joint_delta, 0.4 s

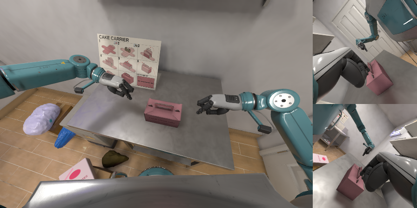R joints 4 47 6 128 103 -67 -48, 362 -186 177, 13 48 -87, 23 83 50, 0, tips 21 44 80, 18 48 125, 6 44 74. L joints 94 46 -104 86 -19 61 83, 448 110 176, -14 -48 -86, 24 83 -50, 0, tips 21 -44 80, 17 -48 125, 6 -44 75. Torso joints 298. Base. Head -2 54. Camera 144 -2 543, 58 -2 -81, -3 -100 0

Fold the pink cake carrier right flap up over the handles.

done
